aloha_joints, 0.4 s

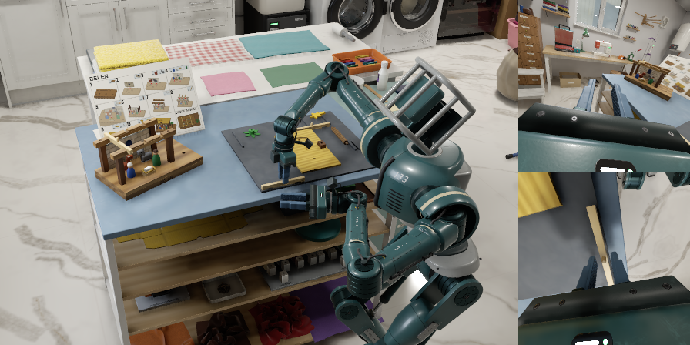R joints -34 118 31 120 -73 73 -147, 377 -315 39, 0 0 -100, -17 99 0, 26. L joints 84 28 -90 137 -7 -94 -92, 455 13 186, 97 -26 0, -26 -97 -1, 30. Torso joints 314. Base. Camera 811 1392 1225, -16 -82 -55, -98 20 0
[1.462, 0.489, -1.577, 2.388, -0.114, -1.637, -1.614, 0.28, -0.597, 2.062, 0.541, 2.091, -1.266, 1.276, -2.569, 0.23, 0.314, 0.000, 0.000, 0.000]

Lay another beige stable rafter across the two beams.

[1.462, 0.489, -1.577, 2.388, -0.115, -1.637, -1.614, 0.28, -0.630, 2.065, 0.527, 2.098, -1.297, 1.236, -2.558, 0.23, 0.314, 0.000, 0.000, 0.000]
